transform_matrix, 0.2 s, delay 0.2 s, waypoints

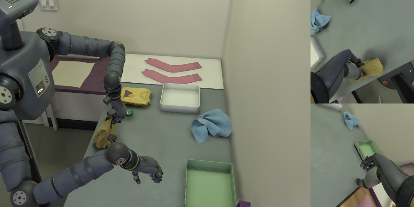R 578 -247 149, -1 0 -100, 82 57 -1, 40, tips 15 19 125, 21 74 125, 4 74 125, -13 75 122, -28 77 109. L 369 64 135, -57 0 -82, -82 0 57, 0, tips 10 -36 125, 22 -49 125, 5 -54 127, -13 -47 122, -27 -48 110. Base. Camera 688 -962 1042, -8 79 -60, 99 11 1
right matrix: -0.571 0.821 -0.006 0.578 0.821 0.571 -0.002 -0.247 0.001 -0.006 -1.000 0.149; gripper: 0.040; thumb: 0.015 0.019 0.125; index: 0.021 0.074 0.125; middle: 0.004 0.074 0.125; ring: -0.013 0.075 0.122; little: -0.028 0.077 0.109
left matrix: -0.002 -0.824 -0.567 0.369 -1.000 0.003 0.000 0.064 0.001 0.567 -0.824 0.135; gripper: 0.000; thumb: 0.010 -0.036 0.125; index: 0.022 -0.049 0.125; middle: 0.005 -0.054 0.127; ring: -0.013 -0.047 0.122; little: -0.027 -0.048 0.110
base: 0.000 0.000 0.000

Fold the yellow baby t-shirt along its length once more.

right matrix: -0.578 0.816 -0.006 0.578 0.816 0.578 -0.003 -0.248 0.001 -0.007 -1.000 0.149
left matrix: -0.002 -0.782 -0.624 0.409 -1.000 0.002 0.001 0.068 0.001 0.624 -0.782 0.095; thumb: 0.018 -0.065 0.114; index: 0.020 -0.035 0.119; middle: 0.005 -0.044 0.122; ring: -0.012 -0.047 0.122
base: -0.001 0.000 0.000
